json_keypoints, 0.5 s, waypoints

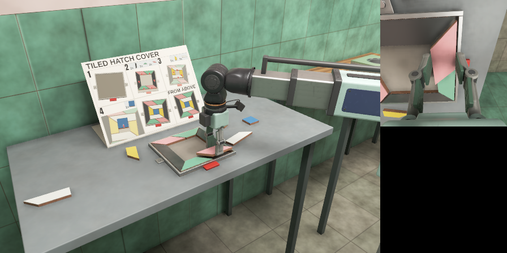R 429 -487 878, 0 0 -100, 2 100 0, 37. Base. Camera 930 160 1384, -47 -75 -47, -84 55 -3
{"arm": {"points": [429.3, -486.9, 997.6, 428.3, -515.6, 877.7, 429.7, -458.7, 877.5]}, "base": [0.0, 0.0, 0.000]}

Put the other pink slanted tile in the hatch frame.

{"arm": {"points": [429.4, -485.7, 988.1, 428.2, -512.1, 868.2, 429.9, -459.8, 868.1]}}
